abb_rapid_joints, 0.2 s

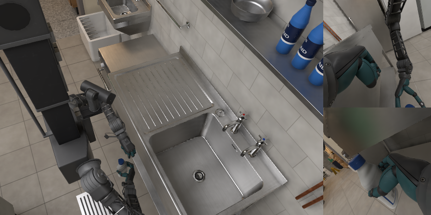R joints 36 54 -107 103 -133 -28 -117, 248 -45 532, -32 88 -35, 94 34 1, 72, tips 15 4 124, 21 91 125, 3 91 125, -13 86 121. L joints 46 33 -72 136 45 -56 20, 285 -96 772, 1 -30 -95, -25 92 -29, 0, tips 21 -44 80, 17 -48 125, 6 -44 75, -10 -40 66. Torso joints 147. Camera 51 -757 2288, 32 49 -81, 89 -46 7
T_ROB_R: MoveAbsJ [35.6,54.1,-107.0,102.9,-132.6,-27.6,-116.7], vmax, fine, tool0;
T_ROB_R: g_MoveTo 71.7;
T_ROB_R: Set_thumb [14.8,4.0,124.3];
T_ROB_R: Set_index [20.6,90.8,125.3];
T_ROB_R: Set_middle [3.3,90.7,125.5];
T_ROB_R: Set_ring [-13.2,85.9,121.4];
T_ROB_L: MoveAbsJ [46.0,33.0,-71.8,136.1,45.2,-56.2,19.6], vmax, fine, tool0;
T_ROB_L: g_MoveTo 0.0;
T_ROB_L: Set_thumb [21.2,-43.7,80.3];
T_ROB_L: Set_index [17.1,-48.2,124.6];
T_ROB_L: Set_middle [5.9,-43.7,74.6];
T_ROB_L: Set_ring [-10.3,-40.4,66.4];
Set_torso [147.1];

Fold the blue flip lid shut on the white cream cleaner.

T_ROB_R: MoveAbsJ [35.7,54.6,-106.7,103.7,-132.6,-27.2,-116.6], vmax, fine, tool0;
T_ROB_R: g_MoveTo 56.8;
T_ROB_R: Set_thumb [19.6,47.1,116.3];
T_ROB_R: Set_index [21.0,65.8,123.3];
T_ROB_R: Set_middle [4.1,78.1,123.3];
T_ROB_R: Set_ring [-12.9,79.2,121.2];
T_ROB_L: MoveAbsJ [46.2,32.8,-71.5,136.3,45.6,-56.7,19.7], vmax, fine, tool0;
T_ROB_L: Set_thumb [21.2,-43.9,80.2];
T_ROB_L: Set_index [16.9,-48.2,125.0];
T_ROB_L: Set_middle [5.8,-43.5,74.8];
T_ROB_L: Set_ring [-10.3,-40.4,66.3];
Set_torso [123.2];
